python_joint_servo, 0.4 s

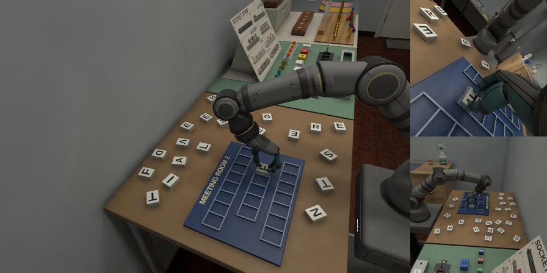R joints -2 43 19 67 -1 107 -161, 443 99 37, 0 0 -100, -100 -1 0, 19, tips 13 23 105, 18 54 105, 3 55 105. Torso joints 379. Base. Camera 362 580 556, 36 -67 -65, -90 -43 -6
arm.servo_j([-0.030, 0.749, 0.326, 1.176, -0.024, 1.868, -2.809])
arm.gripper.move(0.019)
arm.move_thumb(0.013, 0.023, 0.105)
arm.move_index(0.018, 0.054, 0.105)
arm.move_middle(0.003, 0.055, 0.105)
torso.move(0.379)
base.move(0.000, 0.000, 0.000)

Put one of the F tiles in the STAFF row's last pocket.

arm.servo_j([-0.029, 0.768, 0.323, 1.191, -0.030, 1.830, -2.816])
arm.gripper.move(0.023)
arm.move_thumb(0.013, 0.024, 0.104)
arm.move_index(0.018, 0.061, 0.106)
arm.move_middle(0.003, 0.058, 0.107)
torso.move(0.378)
